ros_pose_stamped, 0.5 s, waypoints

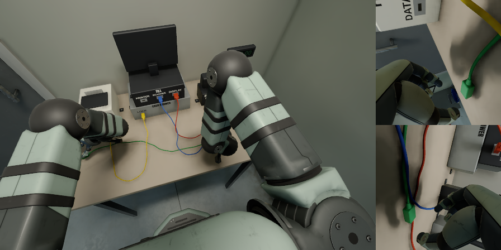R 454 -278 48, 31 -64 -70, 90 44 0, 26, tips 13 13 104, 13 66 105, 5 37 62, -8 34 55. L 523 321 46, -34 64 -69, -89 -46 0, 26, tips 13 -13 104, 13 -66 105, 6 -36 62, -8 -34 55. Base. Head -17 56. Camera 123 -21 664, 53 -16 -83, -29 -96 0
right_pose: {position: {x: 0.4542, y: -0.2784, z: 0.0478}, orientation: {x: 0.486, y: 0.784, z: -0.205, w: 0.328}}
right_gripper: {position: 0.0258}
right_thumb: {thumb_x: 0.0128, thumb_y: 0.0128, thumb_z: 0.1041}
right_index: {index_x: 0.0127, index_y: 0.0657, index_z: 0.1052}
right_middle: {middle_x: 0.0052, middle_y: 0.0366, middle_z: 0.0623}
right_ring: {ring_x: -0.0082, ring_y: 0.0338, ring_z: 0.0552}
left_pose: {position: {x: 0.5225, y: 0.3209, z: 0.0457}, orientation: {x: -0.786, y: 0.478, z: 0.336, w: 0.201}}
left_gripper: {position: 0.0256}
left_thumb: {thumb_x: 0.0127, thumb_y: -0.0129, thumb_z: 0.1040}
left_index: {index_x: 0.0130, index_y: -0.0661, index_z: 0.1052}
left_middle: {middle_x: 0.0057, middle_y: -0.0362, middle_z: 0.0622}
left_ring: {ring_x: -0.0083, ring_y: -0.0340, ring_z: 0.0553}
base: {forward: 0.0000, left: 0.0000, turn_left: 0.000}
head: {pan: -0.298, tilt: 0.979}

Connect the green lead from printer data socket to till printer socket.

right_pose: {position: {x: 0.4563, y: -0.2848, z: 0.0314}, orientation: {x: 0.489, y: 0.782, z: -0.207, w: 0.327}}
right_gripper: {position: 0.0177}
right_thumb: {thumb_x: 0.0128, thumb_y: 0.0178, thumb_z: 0.1041}
right_index: {index_x: 0.0127, index_y: 0.0595, index_z: 0.1052}
right_middle: {middle_x: 0.0051, middle_y: 0.0366, middle_z: 0.0624}
right_ring: {ring_x: -0.0082, ring_y: 0.0340, ring_z: 0.0544}
left_pose: {position: {x: 0.5217, y: 0.3206, z: 0.0411}, orientation: {x: -0.782, y: 0.485, z: 0.335, w: 0.204}}
left_gripper: {position: 0.0183}
left_thumb: {thumb_x: 0.0127, thumb_y: -0.0179, thumb_z: 0.1040}
left_index: {index_x: 0.0130, index_y: -0.0611, index_z: 0.1052}
left_middle: {middle_x: 0.0057, middle_y: -0.0365, middle_z: 0.0618}
left_ring: {ring_x: -0.0083, ring_y: -0.0340, ring_z: 0.0548}
base: {forward: 0.0002, left: 0.0000, turn_left: 0.000}
